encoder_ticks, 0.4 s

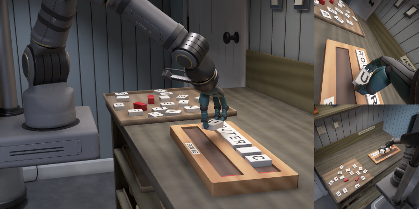R joints 73 32 43 107 23 40 -90, 453 -158 74, 0 0 -100, 79 61 0, 42, tips 13 12 104, 18 66 105, 4 67 105. Torso joints 519. Base. Camera 93 -1165 369, 21 95 -23, 98 -22 -3
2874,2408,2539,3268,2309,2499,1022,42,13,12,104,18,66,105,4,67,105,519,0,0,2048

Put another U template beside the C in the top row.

2820,2512,2385,3048,2286,2469,1202,27,14,26,102,18,57,104,4,60,104,519,0,0,2048
